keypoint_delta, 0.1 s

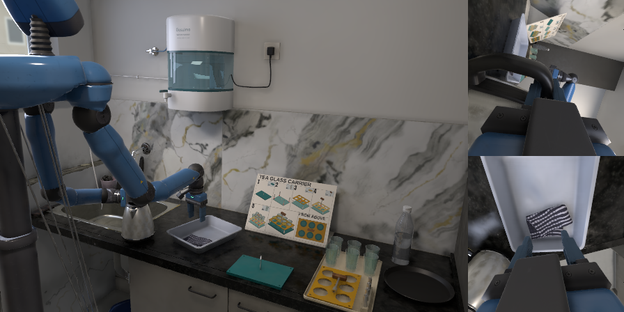R -160 675 1578, 1 100 7, 80 3 -60, 60. L -425 634 1704, 99 -1 -11, 0 -100 4, 23. Base. Camera 810, 0 23 97, 100 -2 0

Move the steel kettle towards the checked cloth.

R487522506498503484497498483 L500511498501524501500477502 B500500500
